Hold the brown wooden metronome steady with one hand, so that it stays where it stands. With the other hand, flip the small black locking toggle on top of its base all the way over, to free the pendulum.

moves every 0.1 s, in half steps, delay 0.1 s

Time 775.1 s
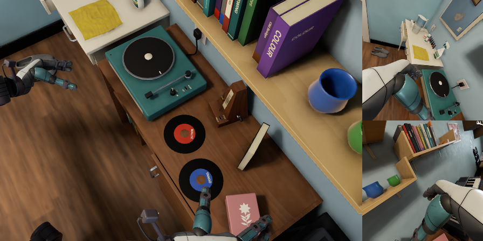C565 R531673275547553571586489451119t521486652i530630654m506630655e497673140 L408723394586549515537462415119t521513652i530370654m506370654e280753382

hold
Lt509496502i500496498m500499500
Lt546468501i502482492m500489498
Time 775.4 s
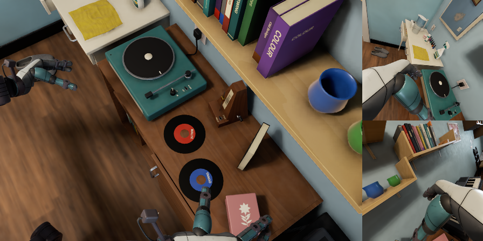C565 R531673275547553571586489451119t521486652i530630654m506630655e497673140 L408723394586549515537462415119t522513652i530370654m506370654e280753382

Lt571431484i504471484m500472494
Lt561401459i506465476m500458485
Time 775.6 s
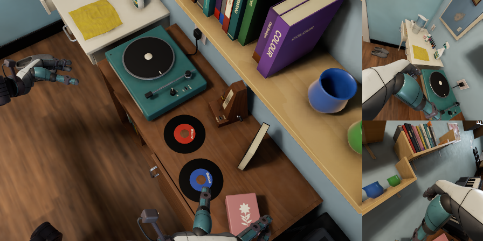C565 R531673275547553571586489451119t521486652i530630654m506630655e497673140 L408723394586549515537462415115t552496655i531358649m506363654e280753382

Lt513395443i506469473m501456475
Lt479424454i504480481m501471479
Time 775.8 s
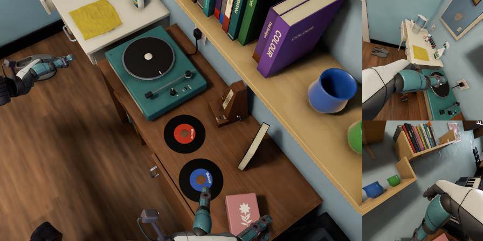C565 R532673275547553571586489451119t521486652i530630654m506630655e497673140 L408723394586549515537462415074t601430627i535339636m506333644e280753382

Lt477463477i501494494m500489490
Lt487489494i499502502m500501501
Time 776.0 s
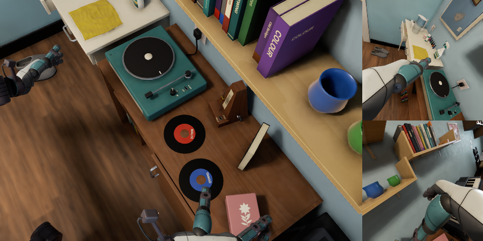C565 R531673275547553571586489451119t521486652i530630654m506630655e497673140 L408723394586549515537462415039t583380596i537327625m506314629e280753382

Lt497509508i491529522m499534522
Lt491527516i489570532m499590520
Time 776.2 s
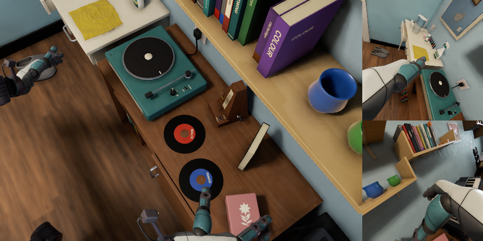C565 R531673275547553571586489451119t521486652i530630654m506630655e497673140 L408723394586549515537462415032t577376594i536331629m506316632e280753382

Lt478544514i491595522m501620476
Lt463553500i497575507m503590443
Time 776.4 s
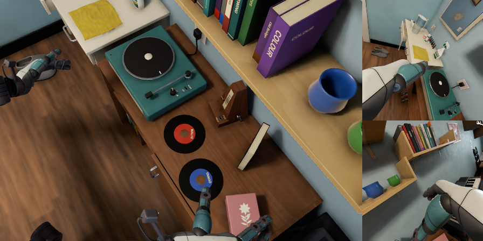C565 R531673275547553571586489451119t521486652i530630654m506630655e497673140 L408723394586549515537462415000t570393607i526377655m505381654e280753382

Lt465543494i500539497m502538447
Lt478527494i501513497
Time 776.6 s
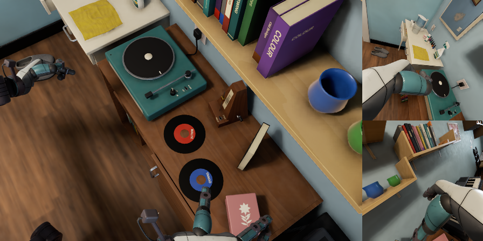C565 R532673275547553571586489451119t521486652i530630654m506630655e497673140 L408723394586549515537462415000t547426607i525428657m508443606e280753382

Lt489507492i501504499m501501493
Lt496502497
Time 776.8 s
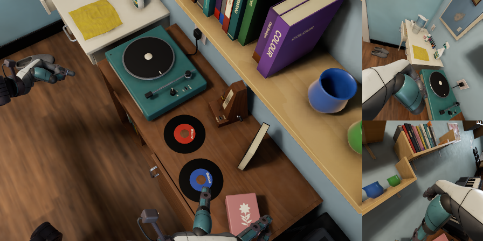C565 R531673275547553571586489451119t521486652i530630654m506630655e497673140 L408723394586549515537462415000t533443604i525434655m508446595e280753382

Ri499500500m500498500 Lt498502498i500503499
Ri497500500m500476498 Lt498502498i500502499
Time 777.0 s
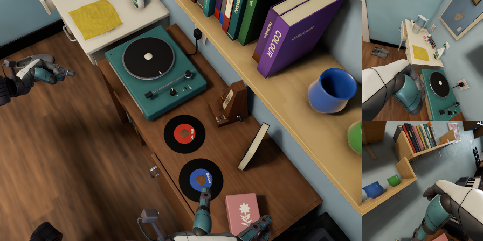C565 R531673275547553571586489451119t521486652i530630654m506630655e497673140 L408723394586549515537462415000t531443602i525435655m509446593e280753382

Ri494500500m501446482 Li500502499
Ri493500499m502434454 Lt499501499i501504499
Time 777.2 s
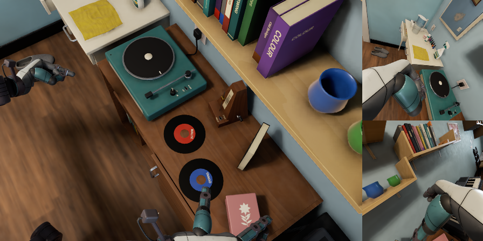C565 R531673275547553571586489451115t521486652i528629654m506614654e497673140 L408723394586549515537462415000t530445600i525437654m509446593e280753382

Rm502453449 Li501506499
Rm502480464 Li500503499
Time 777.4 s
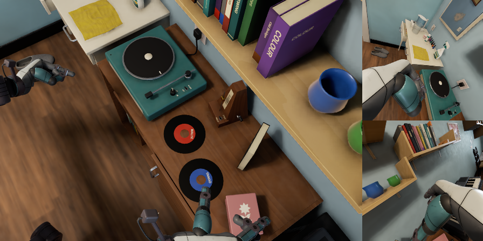C565 R531673275547553571586489451089t521486652i523627654m507564622e497673140 L408723394586549515537462415000t530445600i526439654m509446593e280753382

Li500501500
Rm500498492 Li500499500
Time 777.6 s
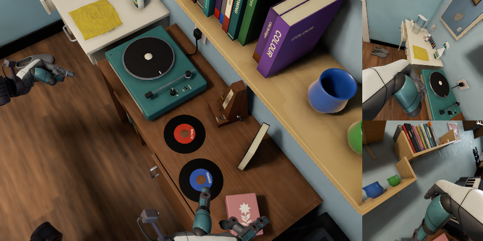C565 R531673275547553571586489451084t521486652i522626654m508555600e497673140 L408723394586549515537462415000t529446600i526441653m509446593e280753382

Ri499499500m500500494
R506508512497498500500t500503501i499496500 L512504497502500501500
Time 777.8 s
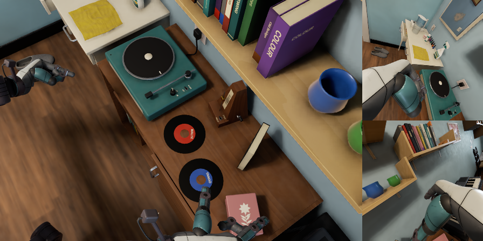C565 R531673275547553571586489451083t521486652i522625654m508554596e497673140 L408723394586549515537462415000t529446600i526441653m509446593e280753382

R512520531496492502500t500507501i500495500 L533510492506502502500i500501500
R524534555493488502500t500510501i500498499 L560520487510504503500i500502500
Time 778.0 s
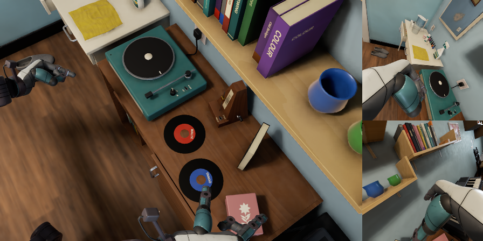C565 R532674276546554571587488452079t521488652i521619656m508555593e497672140 L410724394586549516537463415000t530446600i526440653m509446593e282753383

R532546574490484503500t500506500i500502498 L580528480512504504500i500501500
R535552586490480503500t500505500i500504498 L589534471514504505500
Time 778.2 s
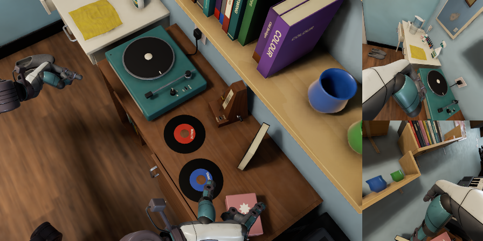C565 R535678283542556571589488457069t522495653i522615657m508555593e497669143 L416726392585549516536467412000t530446600i526441653m509446593e288756384

R534556588490478503500 L590536467515504504500i500499500e596530512
R535556586489478504500i500503499 L586536465515506504500e587526508
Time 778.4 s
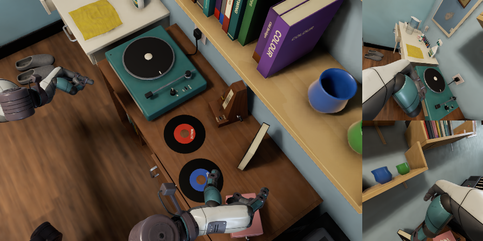C565 R538684292536560572592487464069t522497653i521618655m508555593e498663148 L426730389585550518535472410000t530446600i526440654m509446593e299760386

R534554585489480504500t500507501i500496501m500500499 L586534465515506504500e588524503
R533554587490480503500t500501500i500499500m500499500 L587536467516506505500e586524499
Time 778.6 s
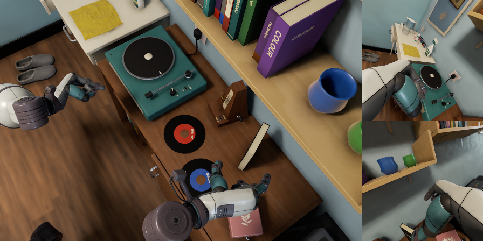C565 R541690301530563571595488471068t522498653i521619655m508555593e500659155 L435733385584551519534478408000t529446600i526441653m509446593e309762387

R531556588490480503500t500503500i500497500 L589534471516506505500e584522495
R533558587490478503500t500505501i500494501m500500497 L589536471515506504500e580520493
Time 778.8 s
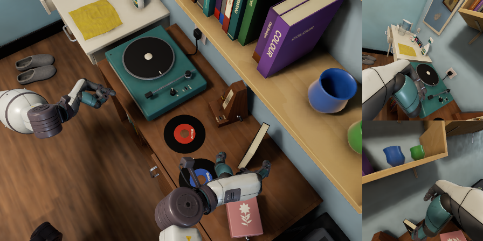C565 R544695310525567570597488478064t522501654i522617655m508554593e502654162 L444737382583551520532485407000t529446600i526441653m509446593e318765387

R533558587490478503500t500498500i500501500m500501500 L590536473515506504500e579516491
R533558587490480503500m500500501 L589538474515506504500e573514489
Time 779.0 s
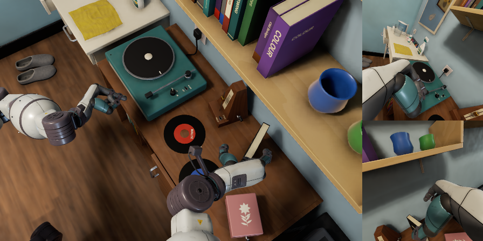C565 R547702320518570569598488486060t522503654i522614656m508554591e504651171 L454741380583552521531490405000t529446600i526441653m509446593e327767386

R530558587490480503500m500500502 L590536477515506504500e572512487
R528560586490480503500 L590536477515506504500e571510486
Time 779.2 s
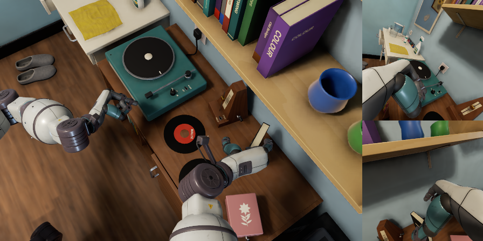C565 R551708329513573567599489493065t522500654i521617655m508554593e506649180 L463745377582552523529496404000t529446600i526441653m509446593e335768386

R528562586490480503500 L590538477515506504500e569508484
R528564586489480504500 L588538479515506504500e566508485
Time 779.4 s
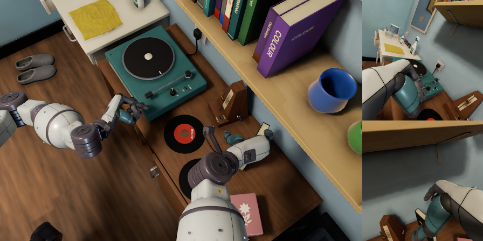C565 R553714338507576565600490501066t522499654i522617655m508554593e508648190 L473748375582552524527502404000t529446600i526441653m509446593e343769384

R527564585489480504500 L588540483515504504500e565506484
R524564585490480503500e528538586 L589540484515506504500e564504481
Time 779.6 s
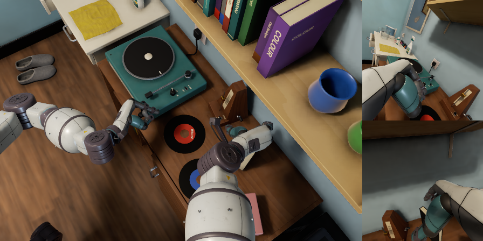C565 R556721346501579562599492508066t522499654i522617655m508554593e510647200 L482752372581552526525508404000t529446600i526441653m509446593e350770382

R522566584490480503500e540564577 L590540487515506504500e561502478
R523572580490480503500e539572574 L590542490514506505500e558502479
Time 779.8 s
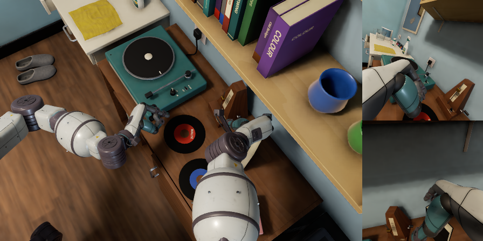C565 R558728355496581558599494516066t522499654i522617655m508554593e512650210 L492757371581552527523514404000t529446600i526441653m509446593e357770380

R520572580490480503500e532574574 L589544494515506504500e558500479
R510570573492482501500e530576567 L580542500515506504500e550500480
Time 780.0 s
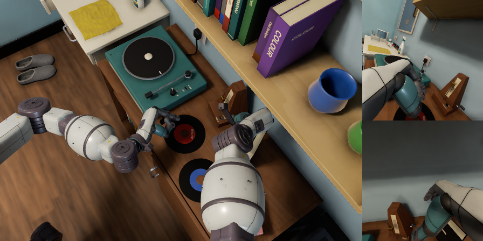C565 R560735363490583554597496523066t522499654i522617655m508554593e516657218 L501761370580552528521519404000t529446600i526441653m509446593e364770378

R506564559492484501500e524570555 L569538504512504504500e542500481
R502552544494488501500e514548545 L552528507509504502500e531498486
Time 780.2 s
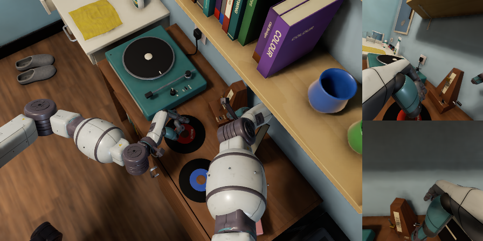C565 R560743371486585550595498530066t522499654i522617655m508554593e519665225 L510765370580552530519525405000t529446600i526441653m509446593e370770376

R500540530497492500500e509538532 L537522508506504502500e519500492
R498526519499494502500e509534514 L523514510e511500496
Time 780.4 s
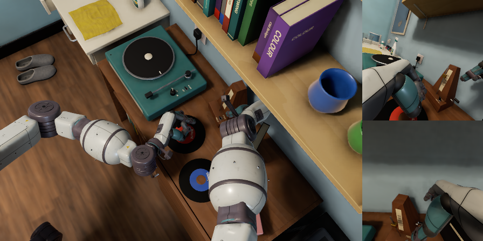C565 R561748375483586548594500534066t522499654i522617655m508554593e520670230 L515768371580552531518528406000t529446600i526441653m509446593e373770374

R498516509e509530504 L512508507e507500498
R500506503e506518499 L506504502501500498500e503500500
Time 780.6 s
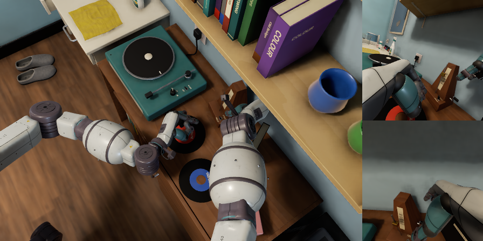C565 R560750377482587547593500536066t522499654i522617655m508554593e521674232 L517770372580552530517529406000t529446600i526441653m509446593e375770373

Re504510498
hold
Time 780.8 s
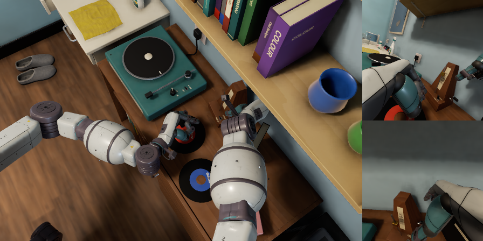C565 R560751377482586547593500536066t522499654i522617655m508554593e522676232 L518770371580552531517529406000t529446600i526441653m509446593e375770373

L499500502
hold
R500502500
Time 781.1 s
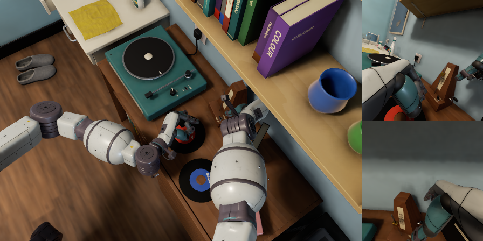C565 R560751377482586547593500536066t522499654i522617655m508554593e522676232 L518770372580551531517529406000t529446600i526441653m509446593e375770373

hold
R499502502
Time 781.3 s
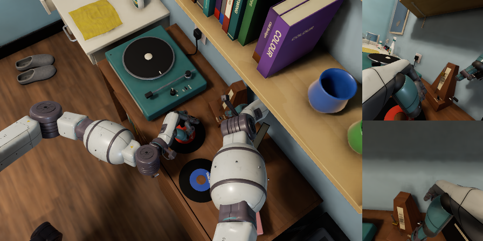C565 R560751377482586547593500536066t522499654i522617655m508554593e522676232 L518770372580551531517529406000t529446600i526441653m509446593e375770373

hold
hold
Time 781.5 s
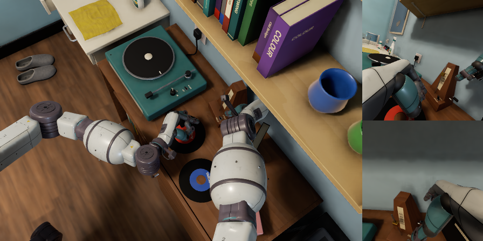C565 R560751377482586547593500536066t522499654i522617655m508554593e522676232 L518770372580551531517529406000t529446600i526441653m509446593e375770373

hold
R508512519t500501500 L515508506
R514528538t500504500i500497500 L532516514
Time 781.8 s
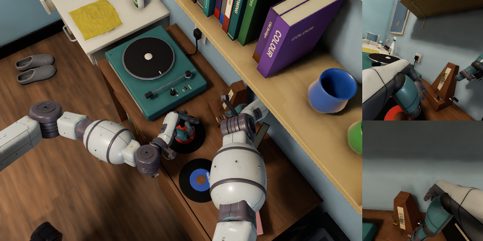C565 R560751377482586547593500536066t522499654i522617655m508554593e522676232 L518770372580551531517529406000t529446600i526441653m509446593e375770373

R507554548498502499500e501546548 L546526519e529498484
R496568542t500504500i500497500e504558541 L548528519e532496484
